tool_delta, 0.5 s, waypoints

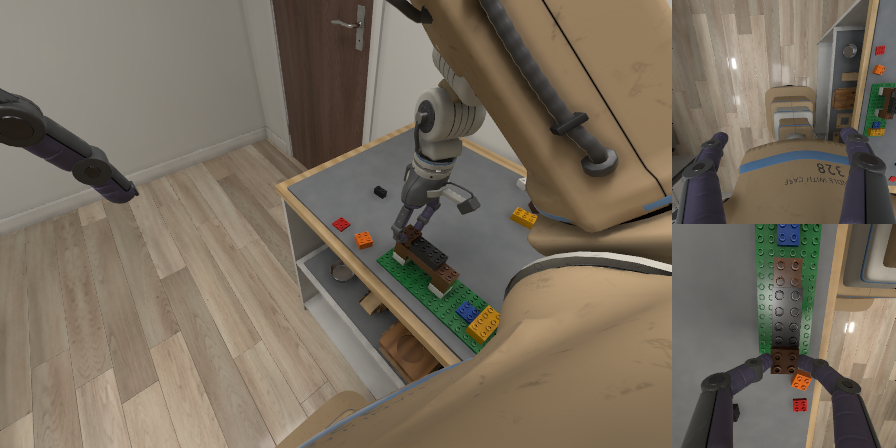R 146 408 348, 0 100 0, -79 0 -62, 24, tips 0 -20 145, 0 21 146. L -197 111 88, 0 100 0, 79 0 62, 126, tips 0 75 146, 0 -74 147. Base. Head -38 48. Camera 510, 0 74 67, 100 0 0

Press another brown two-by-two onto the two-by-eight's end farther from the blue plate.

R499499504500500499486t500532482i500453470 L500499500 B500499500 E504499
